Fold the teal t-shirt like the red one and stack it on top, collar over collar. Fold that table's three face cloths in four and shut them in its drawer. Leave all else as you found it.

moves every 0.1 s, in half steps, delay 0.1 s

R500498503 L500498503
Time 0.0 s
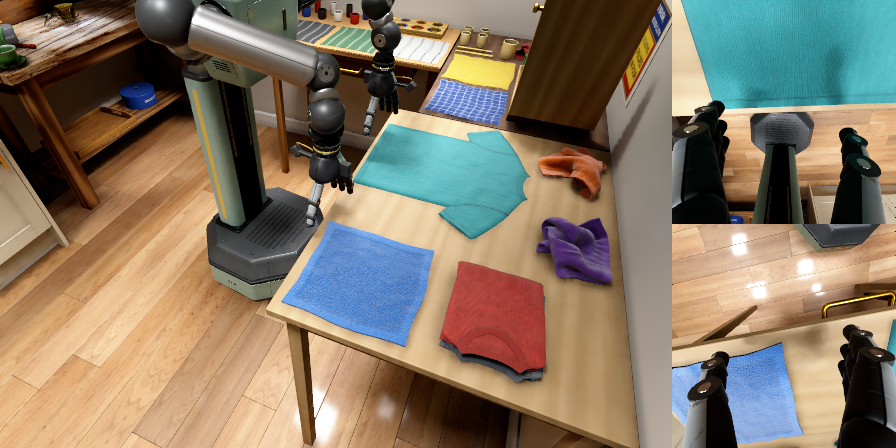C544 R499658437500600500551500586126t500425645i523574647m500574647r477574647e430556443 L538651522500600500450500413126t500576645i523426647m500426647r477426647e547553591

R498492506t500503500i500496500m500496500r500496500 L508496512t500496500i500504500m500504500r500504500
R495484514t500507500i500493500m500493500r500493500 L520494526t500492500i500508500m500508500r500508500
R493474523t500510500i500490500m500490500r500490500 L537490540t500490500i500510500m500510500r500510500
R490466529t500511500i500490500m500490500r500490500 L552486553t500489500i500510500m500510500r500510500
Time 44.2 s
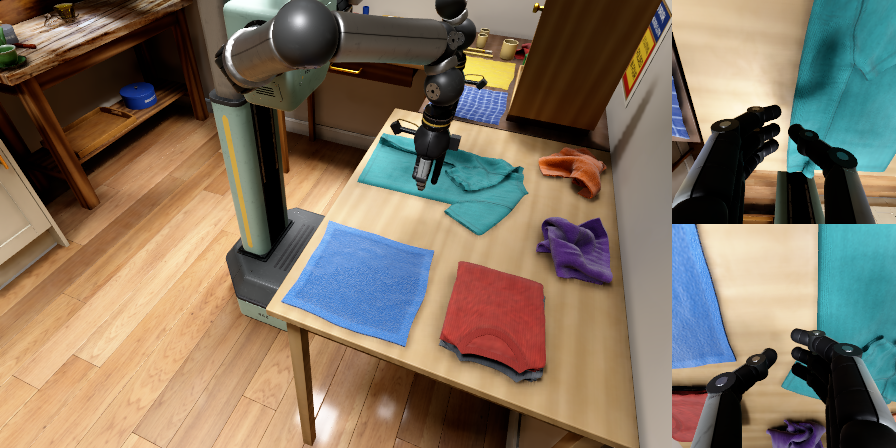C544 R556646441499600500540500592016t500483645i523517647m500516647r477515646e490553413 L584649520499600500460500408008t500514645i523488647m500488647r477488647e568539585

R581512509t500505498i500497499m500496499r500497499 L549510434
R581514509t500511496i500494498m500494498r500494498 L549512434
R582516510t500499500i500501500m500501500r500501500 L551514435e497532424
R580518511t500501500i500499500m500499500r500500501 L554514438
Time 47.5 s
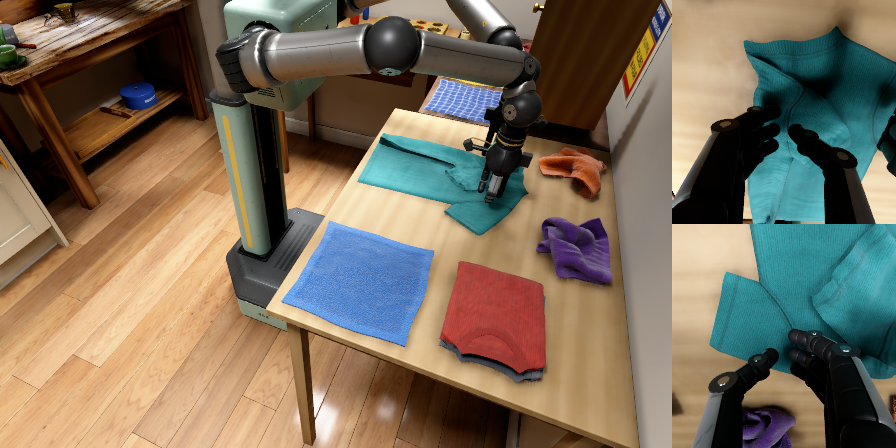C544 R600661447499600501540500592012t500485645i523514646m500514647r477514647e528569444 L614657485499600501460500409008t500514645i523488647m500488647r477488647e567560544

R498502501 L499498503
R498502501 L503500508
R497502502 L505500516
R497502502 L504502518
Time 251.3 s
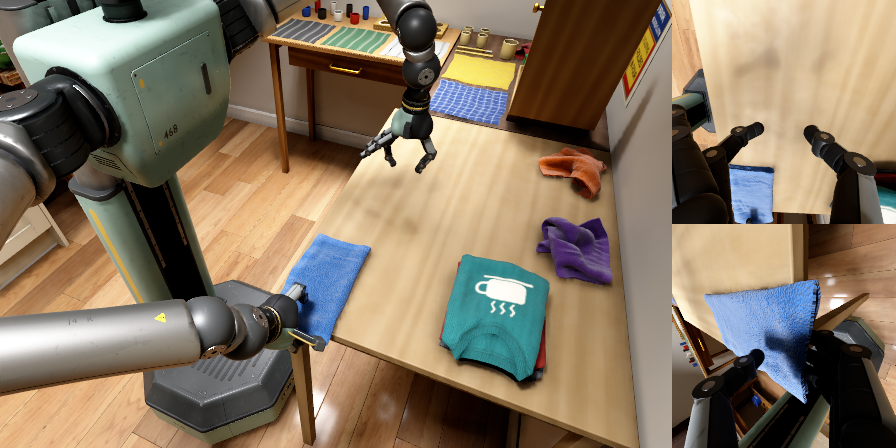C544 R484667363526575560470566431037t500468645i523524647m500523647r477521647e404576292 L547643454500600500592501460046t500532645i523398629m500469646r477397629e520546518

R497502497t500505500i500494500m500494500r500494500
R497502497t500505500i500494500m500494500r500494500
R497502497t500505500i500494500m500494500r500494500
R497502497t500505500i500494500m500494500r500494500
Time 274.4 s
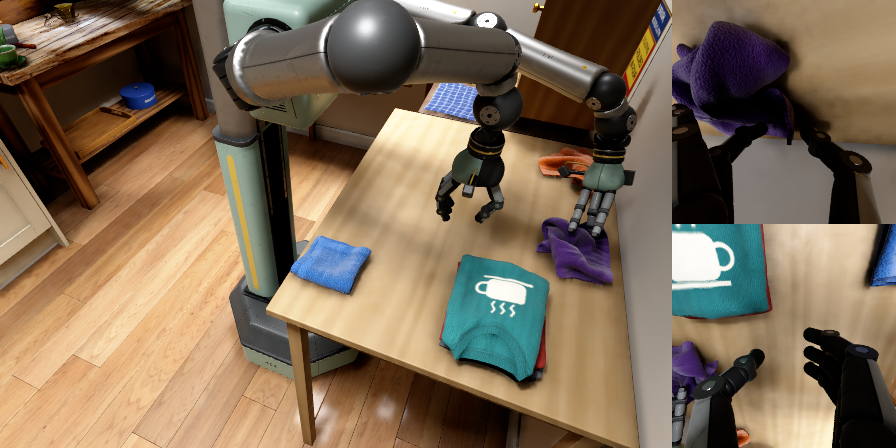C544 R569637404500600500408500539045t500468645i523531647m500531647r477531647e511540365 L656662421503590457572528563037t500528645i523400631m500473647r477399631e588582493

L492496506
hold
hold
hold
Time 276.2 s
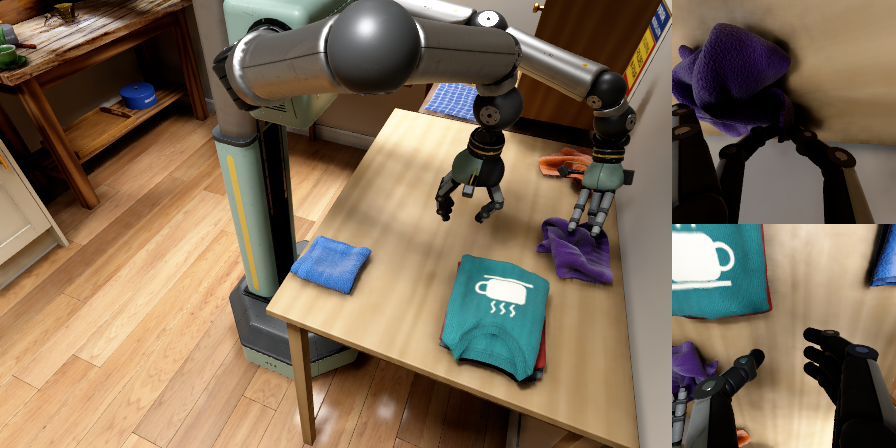C544 R569637404500600500408500539045t500468645i523531647m500531647r477531647e511540365 L656662421503590457572528563004t500512645i523401632m500490647r477400632e588582494

Lt500495500m500506500
Lt500494499m500507499
Lt500495499m500508499
Lt500490496i500497498m500514494r500498498
Lt500481490i500501500m500527485r500501501
Lt500472485i500504503m500537475r500504503
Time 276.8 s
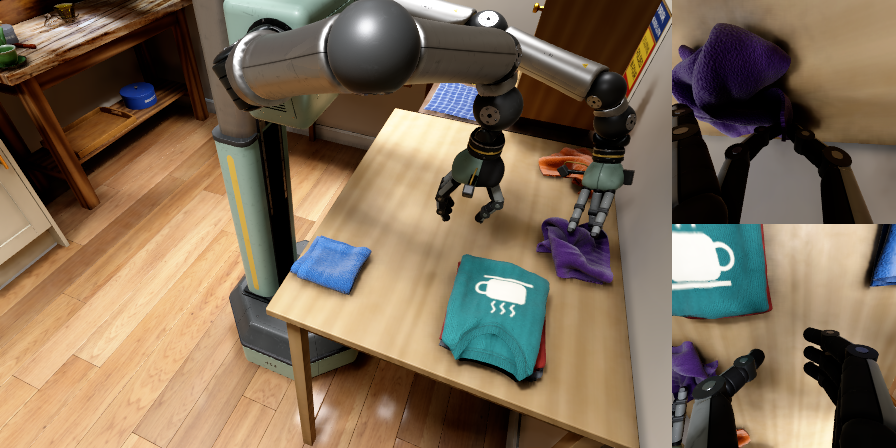C544 R569637404500600500408500539045t500468645i523531647m500531647r477531647e511540365 L656662421503590457572528563001t500511647i523400632m500492648r477401632e588582494

Li500506505r500506505
Lt500473485i500506505r500507505
Li500507505r500507505
Li500506504
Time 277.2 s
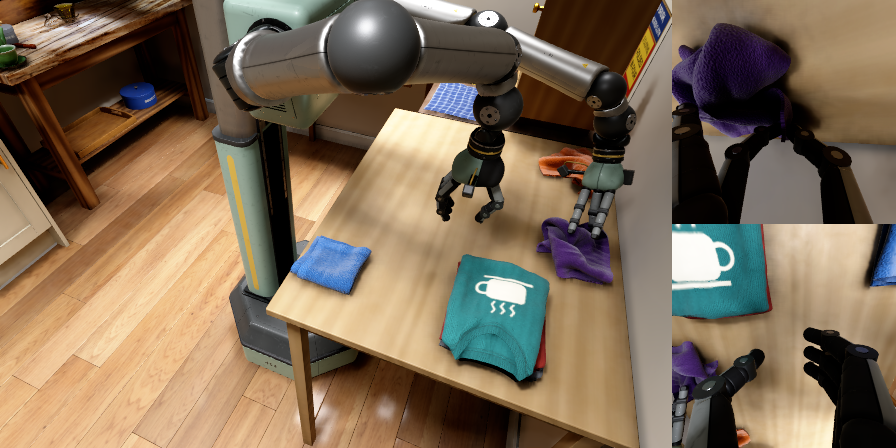C544 R569637404500600500408500539045t500468645i523531647m500531647r477531647e511540365 L656662421503590457572528563000t500510646i523406636m500492648r477407637e588582494

Li500506504r500506504
Li500506504
Li500506503
Li500503502
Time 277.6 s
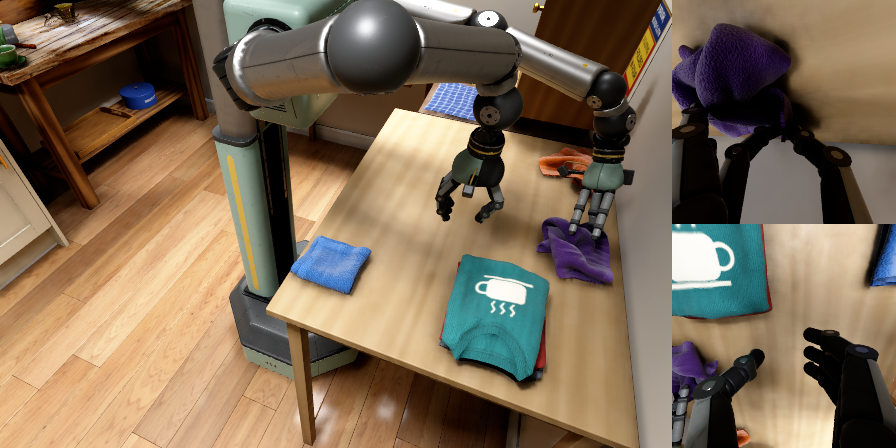C544 R569637404500600500408500539045t500468645i523531647m500531647r477531647e511540365 L656662421503590457572528563000t500510646i523413641m500492648r477413641e588582494

Li500502501
Li500503501
Li500501501
Li500502501
hold
Li500499499
Li500500499
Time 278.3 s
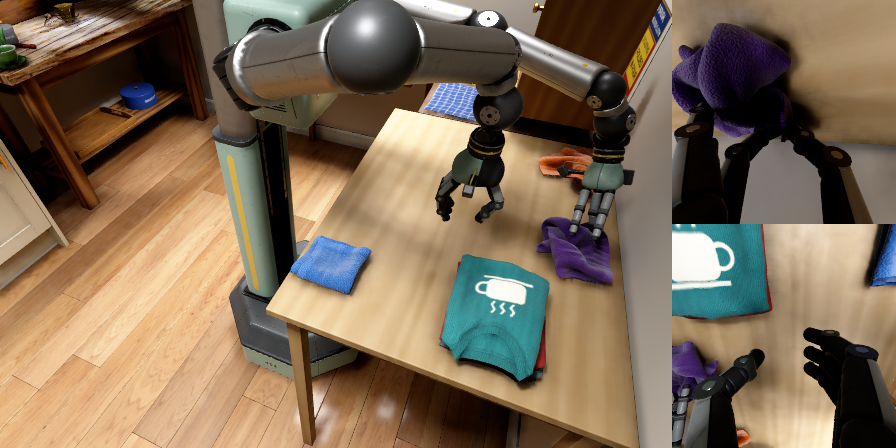C544 R569637404500600500408500539045t500468645i523531647m500531647r477531647e511540365 L656662421503590457572528563000t500510646i523418644m500492648r477414642e588582494

Li500501500
Li500503501
Li500504502
hold
L493490505
L494474507497502499500
L493456510497506497500
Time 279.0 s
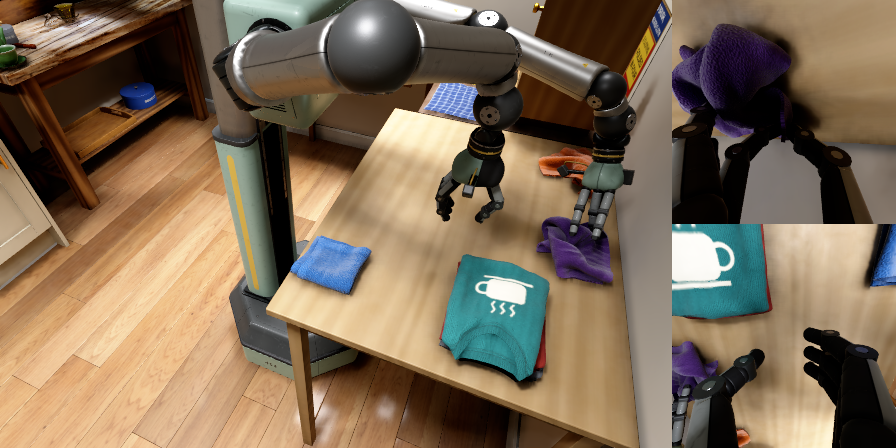C544 R569637404500600500408500539045t500468645i523531647m500531647r477531647e511540365 L656661421503590457572528563000t500510646i523422645m500492648r477414642e588581495

L489438514497510497500
L482426514497510497500
L479422518497510497500
L476424519498512496500
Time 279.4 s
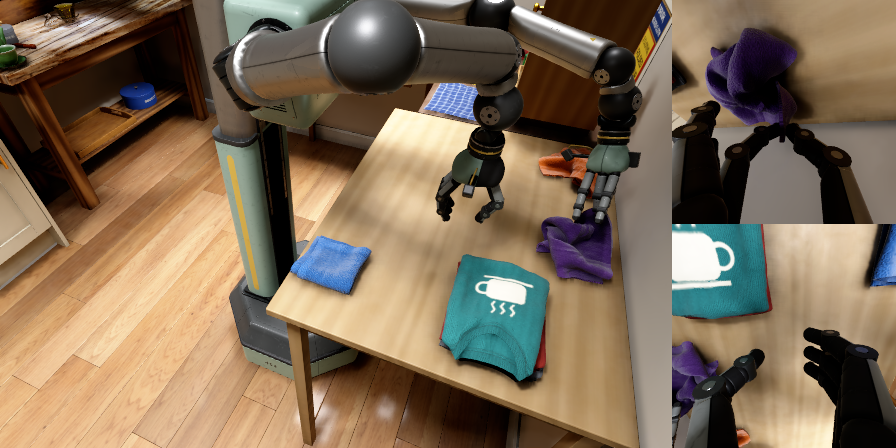C544 R569637404500600500408500539045t500468645i523531647m500531647r477531647e511540365 L654649423503589454576528558000t500510646i523422645m500492648r477414642e593573505

L477426521498512496500
L477428521498514495500
L475430522497520493500
L472432526496526491500
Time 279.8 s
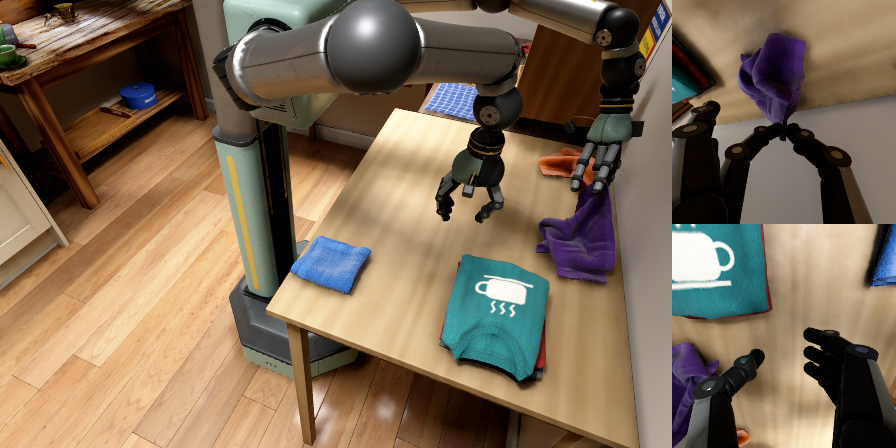C544 R569637404500600500408500539045t500468645i523531647m500531647r477531647e511540365 L650633427502588453582525551000t500510646i523422645m500492648r477414642e596563517

L468434527495526489500
L465432529495524489500
L465434531498522490500
L464438531498522490500e493462543
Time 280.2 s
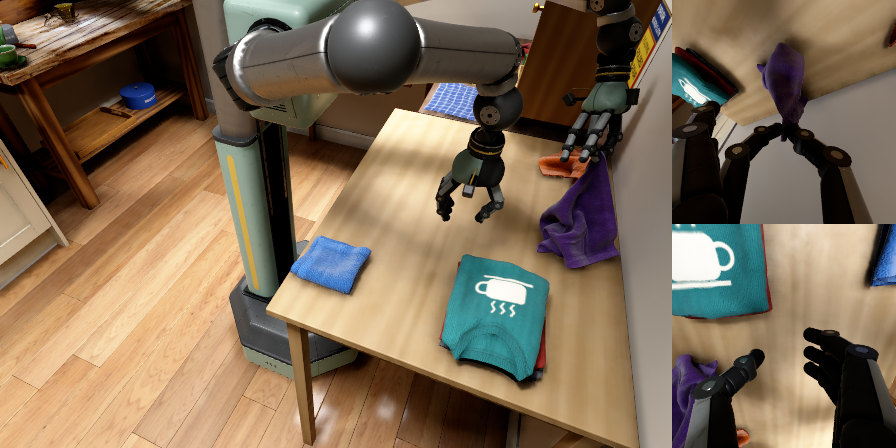C544 R569637404500600500408500539045t500468645i523531647m500531647r477531647e511540365 L643619432500587450592520534000t500510646i523422645m500492648r477414642e597555529

L461440530496522491500
L460440533496522491500
L460442533497524488500
L458442534497526488500
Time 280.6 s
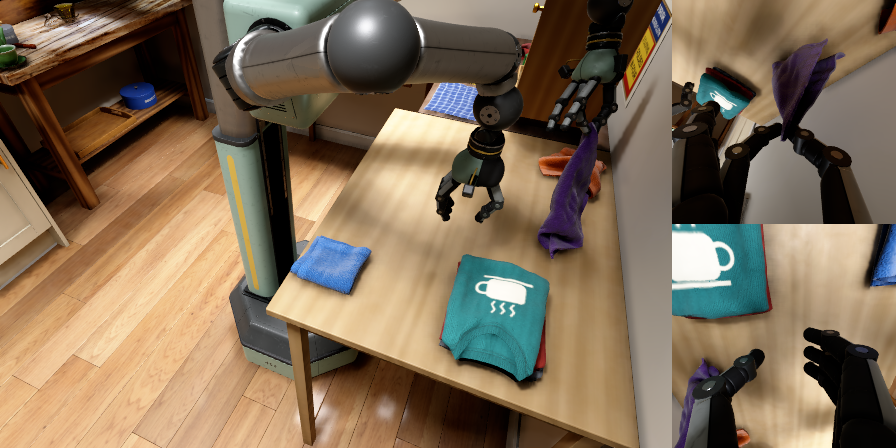C544 R569637404500600500408500539045t500468645i523531647m500531647r477531647e511540365 L635606439498585448598513518000t500510646i523422645m500492648r477414642e595547540

L454444535495526489500
L453448536494526487500
L453450536496526486500
L450452535496526486500
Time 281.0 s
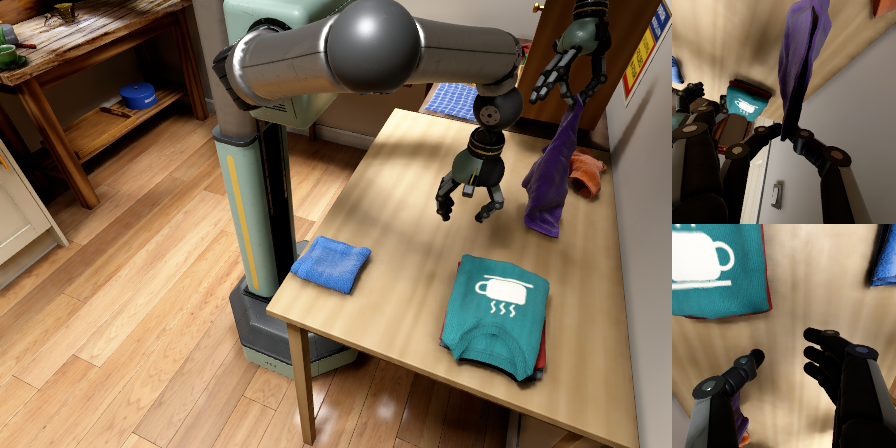C544 R569637405500600500408500539045t500468645i523531647m500531647r477531647e511540365 L626594446496584446600504498000t500510646i523422645m500492648r477414642e592542552

L446454537496526486500
L446458537496526486500e479482542
L446460537496528486500
L448464536497526488500
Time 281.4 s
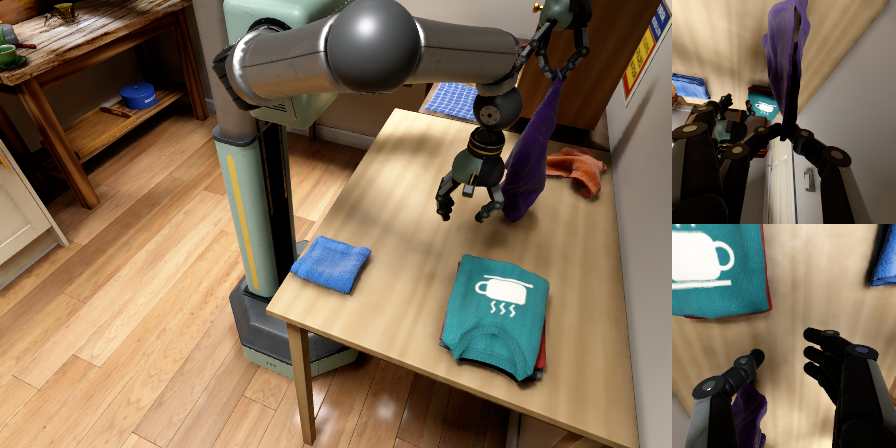C544 R569637405500600500408500539045t500468645i523531647m500531647r477531647e511540365 L615585454494583444598493479000t500510646i523422645m500493648r477414642e588539562

L459474527497518493500
L473484518498512495500
L488492507
L496496500500502500500
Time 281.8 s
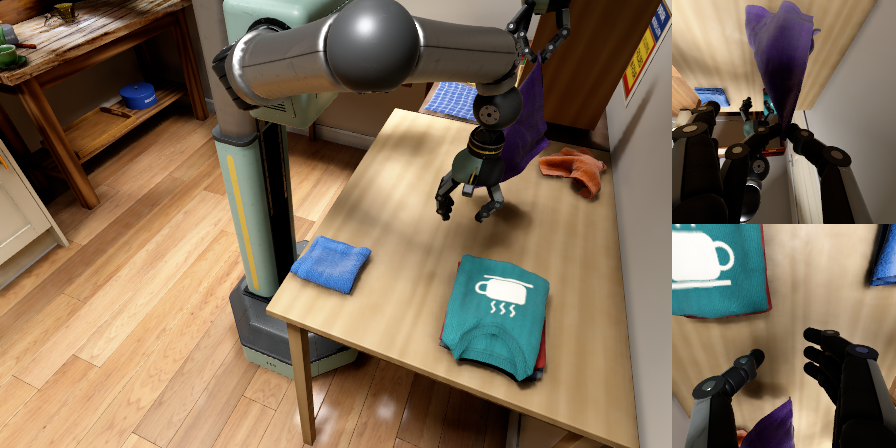C544 R569637405500600500408500539045t500468645i523531647m500531647r477531647e511540365 L607579460492582443593486466000t500510646i523422645m500493648r477414642e585538570

hold
hold
hold
hold
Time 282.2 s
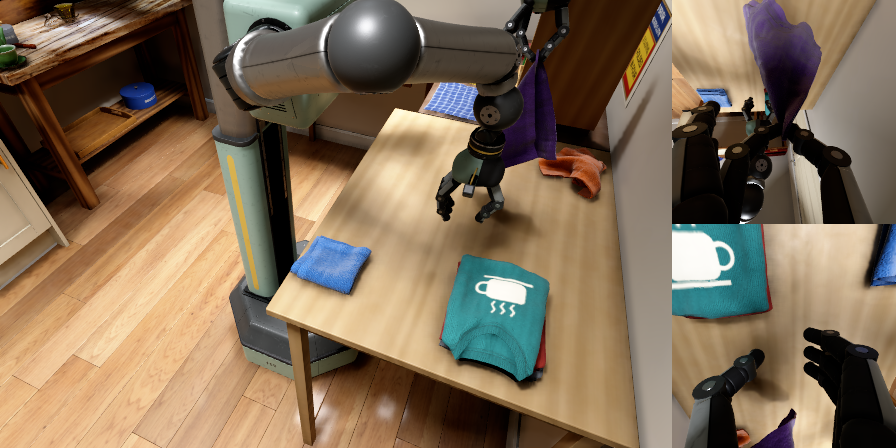C544 R569637405500600500408500539045t500468645i523531647m500531647r477531647e511540365 L606579460492582443592485465000t500510646i523422645m500493648r477414642e585538570

L497500499
L498500496
hold
hold
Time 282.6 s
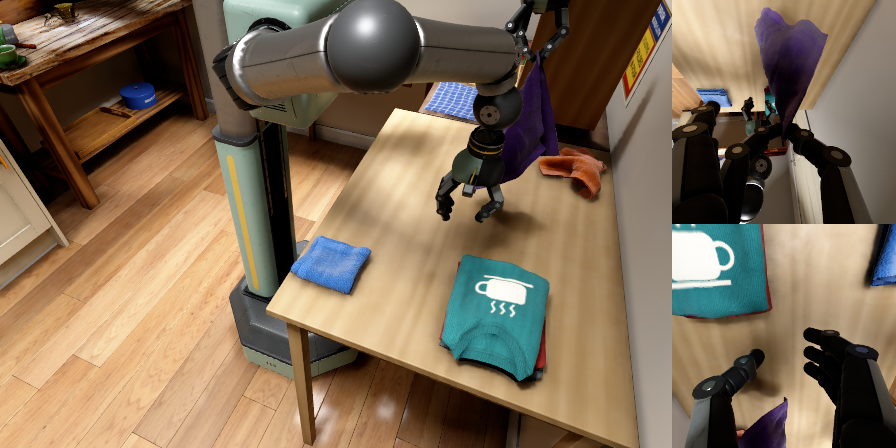C544 R569637405500600500408500539045t500468645i523531647m500531647r477531647e511540365 L606579460491582443592485465000t500510646i523422645m500493648r477414642e585538569

hold
hold
L498498501
hold
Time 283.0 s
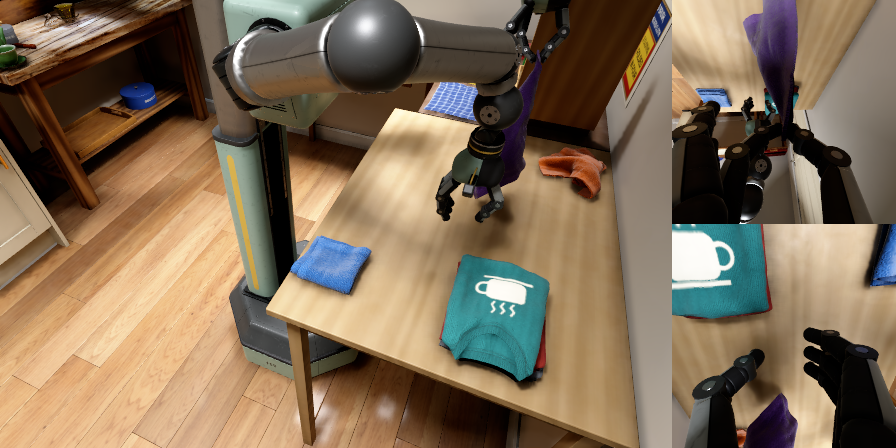C544 R569637405500600500408500539045t500468645i523531647m500531647r477531647e511540365 L606579460491582443592485465000t500510646i523422645m500493648r477414642e585538569

hold
hold
hold
hold
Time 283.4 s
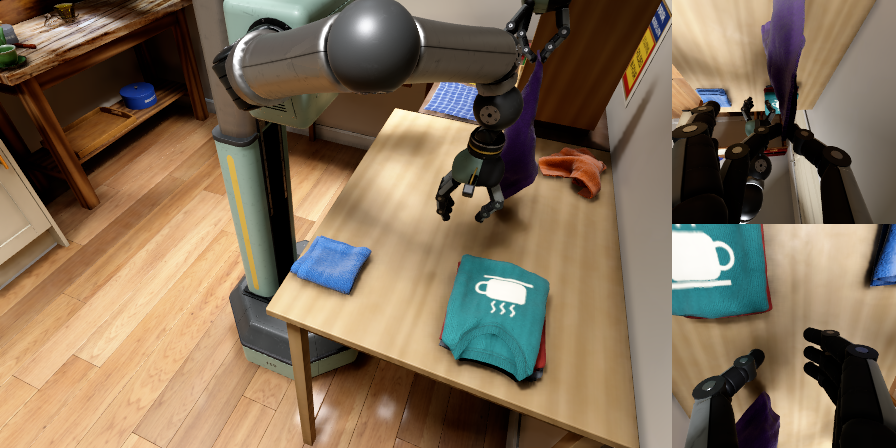C544 R569637405500600500408500539045t500468645i523531647m500531647r477531647e511540365 L607579459492582443592485465000t500510646i523422645m500493648r477414642e585538569

hold
hold
hold
hold
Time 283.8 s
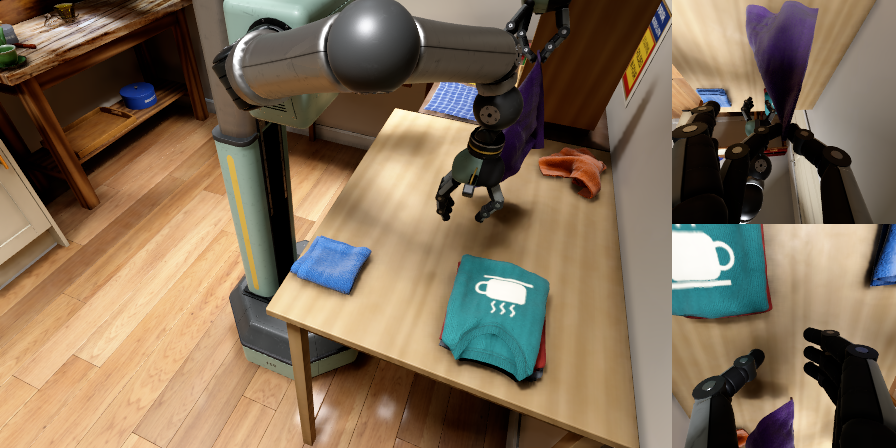C544 R569637405500600500408500539045t500468645i523531647m500531647r477531647e511540365 L606579460492582443592485465000t500510646i523422645m500493648r477414642e585538569

hold
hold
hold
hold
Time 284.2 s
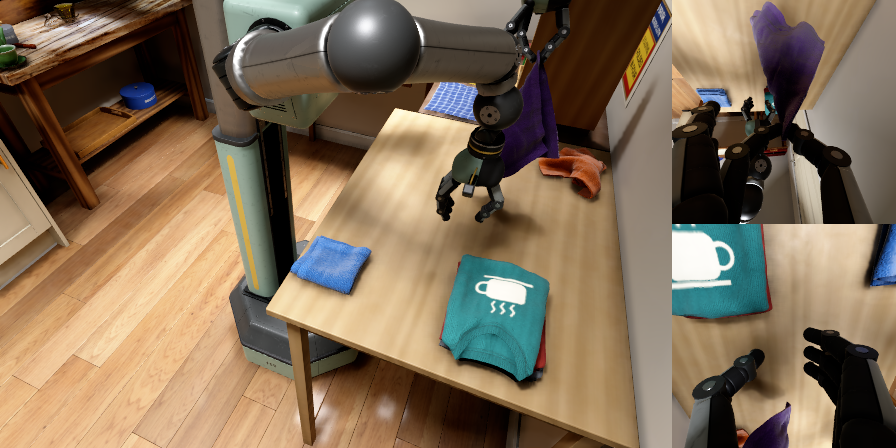C544 R569637405500600500408500539045t500468645i523531647m500531647r477531647e511540365 L606579459492582443592485465000t500510646i523422645m500493648r477414642e585538569

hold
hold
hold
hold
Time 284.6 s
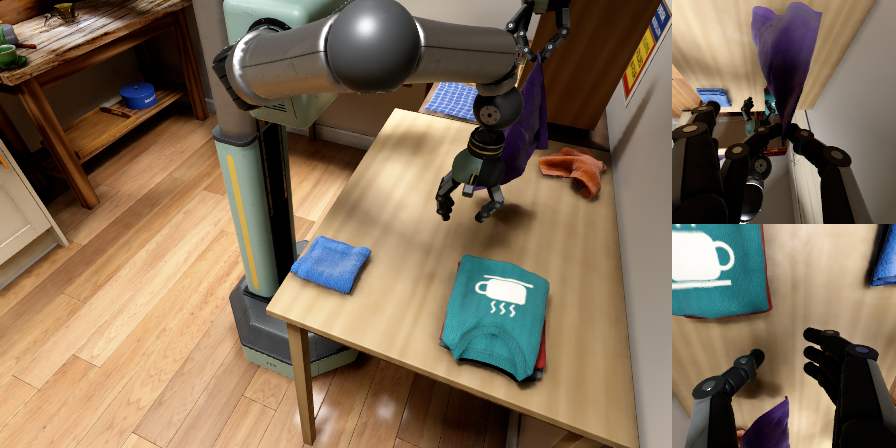C544 R569637405500600500408500539045t500468645i523531647m500531647r477531647e511540365 L607579460492582443592485465000t500510646i523422645m500493648r477414642e585538569

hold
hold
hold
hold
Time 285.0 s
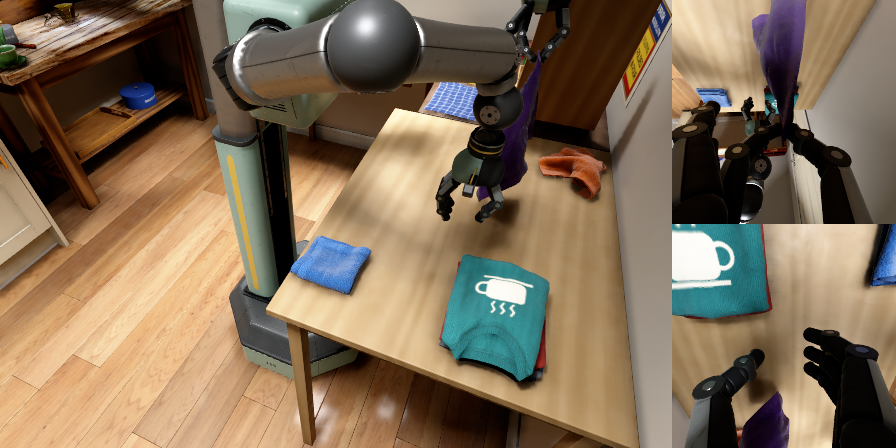C544 R569637405500600500408500539045t500468645i523531647m500531647r477531647e511540365 L607579460492582443592485465000t500510646i523422645m500493648r477414642e585538569

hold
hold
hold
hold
